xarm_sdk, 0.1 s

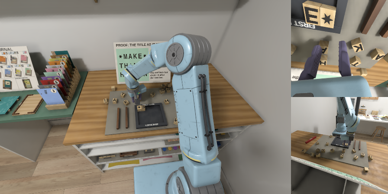R 522 185 69, 1 1 -100, -40 92 0, 36. Camera 20 175 620, 68 -8 -72, -12 -99 0
arm.set_servo_cartesian([522.0, 185.4, 69.1, 179.9, 0.4, -156.4])
arm.set_gripper_position(423)

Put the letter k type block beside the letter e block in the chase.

arm.set_servo_cartesian([524.8, 194.3, 69.2, 180.2, 0.1, -134.3])
